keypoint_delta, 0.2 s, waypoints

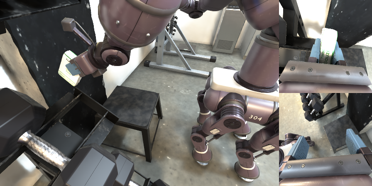R 86 153 949, -38 57 -73, -83 13 54, 94. L -198 226 415, -82 47 34, 38 0 92, 26. Camera 1041, 0 62 78, 100 0 0

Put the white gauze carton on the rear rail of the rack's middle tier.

R499500500501500499501500499 L469513465499501495503501503
